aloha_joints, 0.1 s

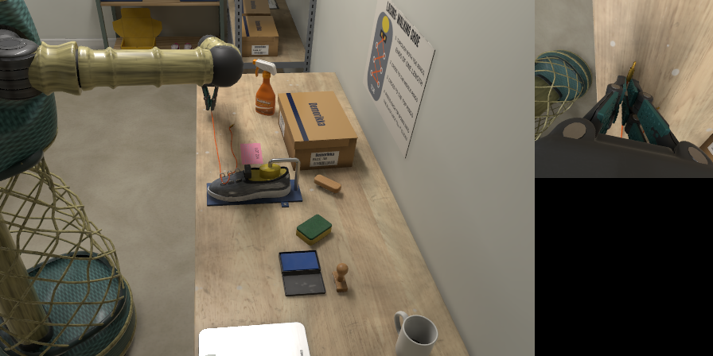R joints 85 27 75 90 -92 -79 -161, 759 -50 62, -8 -8 -99, 71 -71 0, 6. Torso joints 781. Base. Camera -181 -1414 1032, 53 57 -63, 75 -66 4
[1.480, 0.475, 1.312, 1.571, -1.614, -1.380, -2.817, 0.05, 0.781, 0.000, 0.000, 0.000]

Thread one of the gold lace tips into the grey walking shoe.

[1.484, 0.484, 1.312, 1.579, -1.607, -1.378, -2.768, 0.00, 0.781, 0.000, 0.000, 0.000]
